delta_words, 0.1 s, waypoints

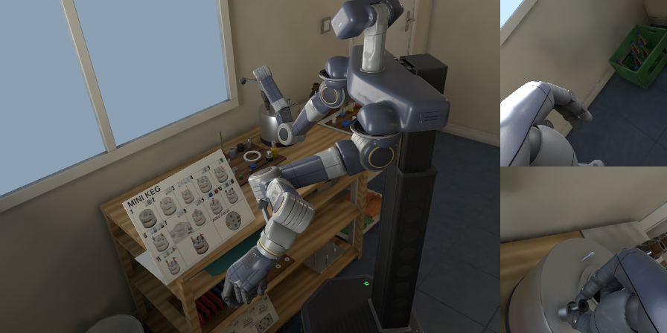R 22 774 1813, 3 100 4, 21 -4 98, 1, tips 15 35 125, 16 57 126, 7 45 62, -10 43 56, -22 42 51. L -66 721 621, 0 100 0, 93 0 37, 45, tips 15 -17 124, 24 -76 126, 7 -77 125, -10 -40 66, -21 -39 60. Base. Camera 979, -4 52 85, 100 8 0

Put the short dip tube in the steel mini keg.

R right 0 open 7t500494500i499506500m500499502r500499501l501499501 L left 1 open 1t500500500i500500500r500500499l500500500 B500500500
